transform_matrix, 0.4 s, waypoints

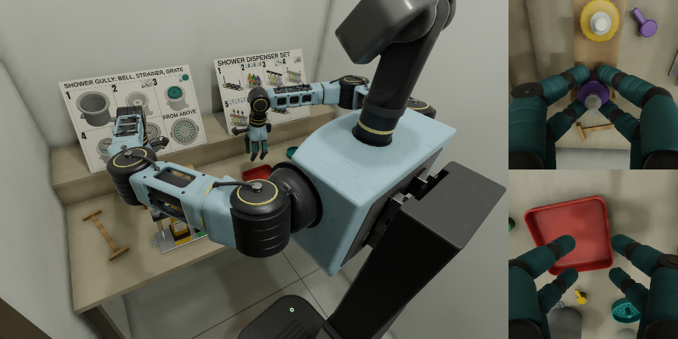R 494 -123 130, 0 0 -100, 94 -33 0, 31, tips 18 -24 131, 19 24 131, -19 24 131, -19 -24 131. L 615 248 128, 0 0 -100, -99 13 0, 6, tips 19 11 131, 19 -11 131, -19 -12 131, -19 12 131. Base. Camera -116 428 778, 55 -50 -66, -63 -77 6
right matrix: 0.333 0.943 -0.004 0.494 0.943 -0.333 -0.002 -0.123 -0.003 -0.003 -1.000 0.130; gripper: 0.031; thumb: 0.018 -0.024 0.131; index: 0.019 0.024 0.131; middle: -0.019 0.024 0.131; ring: -0.019 -0.024 0.131
left matrix: -0.127 -0.992 -0.001 0.615 -0.992 0.127 0.002 0.248 -0.002 0.001 -1.000 0.128; gripper: 0.006; thumb: 0.019 0.011 0.131; index: 0.019 -0.011 0.131; middle: -0.019 -0.012 0.131; ring: -0.019 0.012 0.131
base: 0.000 0.000 0.000

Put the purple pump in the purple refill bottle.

right matrix: 0.340 0.940 -0.003 0.494 0.940 -0.340 -0.002 -0.123 -0.003 -0.002 -1.000 0.130; gripper: 0.030; middle: -0.019 0.023 0.131
left matrix: -0.044 -0.999 0.002 0.597 -0.999 0.044 0.001 0.236 -0.001 -0.002 -1.000 0.233; gripper: 0.000; thumb: 0.019 0.004 0.128; index: 0.019 0.000 0.126; middle: -0.019 0.000 0.126; ring: -0.019 0.001 0.126
